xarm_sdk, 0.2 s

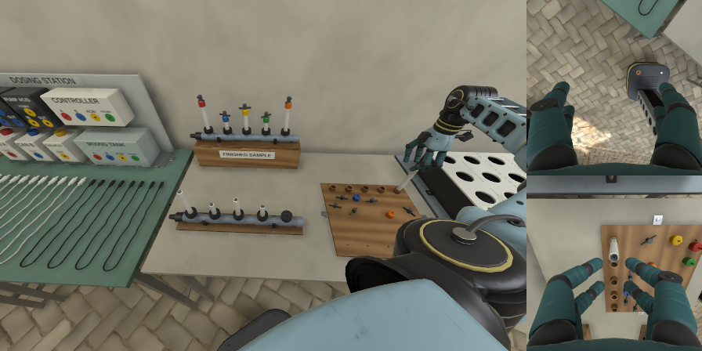R 257 -720 965, 0 0 -100, -85 52 0, 28, tips 18 -22 131, 19 22 131, -19 22 131, -19 -22 131. L 328 375 1068, 0 0 -100, 0 -100 0, 112, tips 19 66 131, 19 -66 131, -19 -66 131, -19 66 131. Base. Head -29 47. Camera 121 -40 1388, 60 -33 -73, -49 -87 0
right.set_servo_cartesian([256.9, -719.9, 965.1, 179.8, 0.0, -121.6])
right.set_gripper_position(211)
right.move_thumb(18.5, -22.0, 131.0)
right.move_index(18.6, 21.9, 131.2)
right.move_middle(-18.6, 21.6, 131.1)
right.move_ring(-18.6, -21.7, 131.0)
left.set_servo_cartesian([327.7, 374.8, 1068.5, -179.9, 0.1, 0.0])
left.set_gripper_position(850)
left.move_thumb(18.6, 66.1, 131.0)
left.move_index(18.6, -66.1, 131.1)
left.move_middle(-18.6, -66.1, 131.0)
left.move_ring(-18.6, 66.1, 131.0)
base.move(0.0, 0.0, 0.0)
head.move(-29.4, 46.9)

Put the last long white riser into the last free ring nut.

right.set_servo_cartesian([257.0, -720.0, 952.8, 179.8, -0.1, -121.6])
right.move_thumb(18.5, -21.6, 131.1)
right.move_index(18.6, 21.6, 131.0)
right.move_middle(-18.6, 21.9, 131.1)
right.move_ring(-18.6, -22.1, 131.1)
left.set_servo_cartesian([327.7, 374.7, 1068.5, -180.0, 0.0, 0.0])
base.move(-0.1, -0.1, 0.0)
head.move(-29.3, 46.9)
